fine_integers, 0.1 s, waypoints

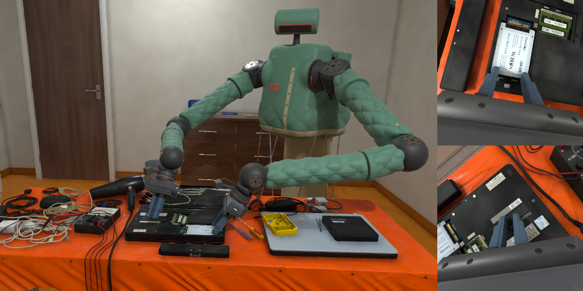R 942 80 45, 50 18 -84, 35 -94 0, 13. L 827 274 37, 39 -38 -84, -70 -71 0, 42. Camera 1463 961 530, -66 -71 -23, -74 68 2
94243,8017,4544,-28816,-5148,-8393,1290,82708,27386,3749,26156,-10739,7712,4179

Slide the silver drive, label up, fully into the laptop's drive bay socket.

94044,8625,3701,-28805,-5117,-8387,1295,83621,26558,3092,26165,-10730,7641,4187
